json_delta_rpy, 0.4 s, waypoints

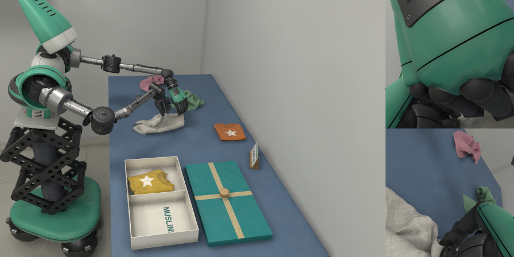R 602 -41 84, 28 0 -96, 4 100 1, 0, tips 15 39 123, 21 50 125, 6 50 126, -12 48 122, -28 49 109. L 698 -37 81, 27 0 -96, -19 98 -6, 0, tips 15 -40 124, 22 -50 126, 4 -47 126, -13 -47 122, -28 -49 109. Base. Camera 384 -1653 990, 20 83 -52, 98 -20 7

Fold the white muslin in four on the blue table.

{"right": {"position": {"x": 5.0, "y": 0.5, "z": -28.7}, "rotation": {"roll": 0.0, "pitch": 0.0, "yaw": -0.1}, "thumb": {"thumb_x": 5.6, "thumb_y": 37.5, "thumb_z": -21.8}, "index": {"index_x": -2.2, "index_y": -23.5, "index_z": -11.9}, "middle": {"middle_x": -0.5, "middle_y": -13.0, "middle_z": -7.7}, "ring": {"ring_x": 0.1, "ring_y": 0.1, "ring_z": -0.2}, "little": {"little_x": 0.1, "little_y": 0.5, "little_z": 0.0}}, "left": {"position": {"x": 5.1, "y": -0.6, "z": -28.3}, "rotation": {"roll": 0.0, "pitch": -0.1, "yaw": 0.0}, "thumb": {"thumb_x": 6.2, "thumb_y": -39.2, "thumb_z": -23.6}, "index": {"index_x": -3.5, "index_y": 25.2, "index_z": -13.7}, "middle": {"middle_x": 0.7, "middle_y": 12.3, "middle_z": -7.7}, "ring": {"ring_x": 0.0, "ring_y": 0.1, "ring_z": 0.0}, "little": {"little_x": -0.4, "little_y": -0.5, "little_z": 0.0}}, "base": {"forward": 0.0, "left": 0.1, "turn_left": 0.0}}
